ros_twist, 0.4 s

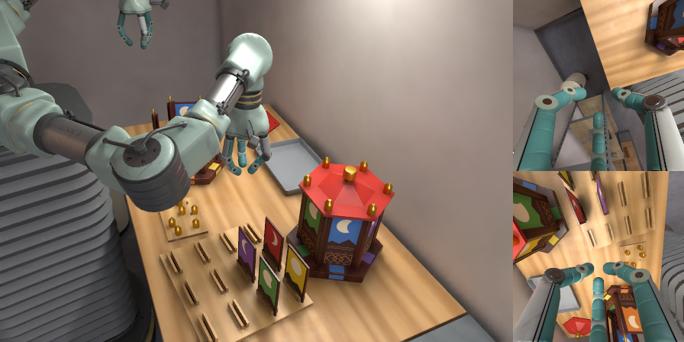R 433 -429 213, -1 -1 -100, -60 80 0, 17, tips 0 -16 146, 14 8 147, -15 8 147. L 450 220 283, 0 0 -100, 0 -100 0, 43, tips 0 30 147, 25 -15 147, -25 -15 147. Base. Camera 60 -1008 713, 46 66 -60, 83 -55 4

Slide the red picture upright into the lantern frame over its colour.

right_twist: {linear: {x: 0.007, y: -0.102, z: -0.007}, angular: {x: 0.00, y: -0.02, z: -1.14}}
right_gripper: {position: 0.017}
right_thumb: {thumb_x: 0.000, thumb_y: 0.000, thumb_z: 0.000}
right_index: {index_x: 0.000, index_y: 0.000, index_z: 0.000}
right_middle: {middle_x: 0.000, middle_y: 0.000, middle_z: 0.000}
left_twist: {linear: {x: 0.000, y: -0.001, z: 0.000}, angular: {x: 0.00, y: 0.00, z: 0.00}}
left_gripper: {position: 0.044}
left_thumb: {thumb_x: 0.000, thumb_y: 0.000, thumb_z: 0.000}
left_index: {index_x: 0.000, index_y: 0.000, index_z: 0.000}
left_middle: {middle_x: 0.000, middle_y: 0.000, middle_z: 0.000}
cmd_vel: {linear: {x: 0.000, y: 0.000}, angular: {z: 0.000}}
